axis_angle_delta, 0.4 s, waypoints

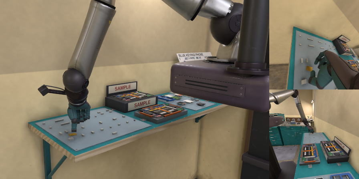R 492 253 18, 0 1 -100, 83 -56 0, 12, tips 17 28 107, 17 66 108, 6 44 72, -10 39 64, -21 39 59. Base. Camera -255 677 355, 70 -68 -21, -69 -72 3

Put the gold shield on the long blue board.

position: 0.1 0.1 0.3; rotation: -0.01 0.01 1.00 14.8; gripper: 1.2; thumb: 0.0 0.0 -0.1; index: 0.0 0.0 0.0; middle: 0.0 0.0 0.2; ring: 0.0 0.1 0.2; little: 0.0 0.0 0.1
base: 0.0 0.0 0.0
